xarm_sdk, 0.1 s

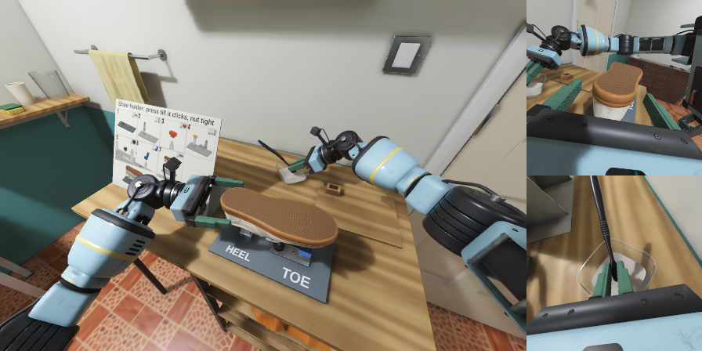R 759 -165 50, 39 68 -62, 87 -50 0, 12. L 518 38 140, -22 -97 -1, -97 22 -2, 110. Base. Camera 217 -7 465, 77 -7 -64, -8 -100 0
right.set_servo_cartesian([759.2, -165.2, 49.7, 179.9, -51.5, 60.1])
right.set_gripper_position(90)
left.set_servo_cartesian([517.7, 38.3, 140.2, -127.7, -88.8, -155.2])
left.set_gripper_position(848)
base.move(0.0, 0.0, 0.0)

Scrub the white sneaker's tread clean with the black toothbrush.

right.set_servo_cartesian([758.6, -165.7, 36.6, 179.8, -51.4, 60.1])
right.set_gripper_position(0)
left.set_servo_cartesian([516.5, 33.5, 140.2, -126.8, -88.7, -156.0])
base.move(0.0, 0.2, 0.0)
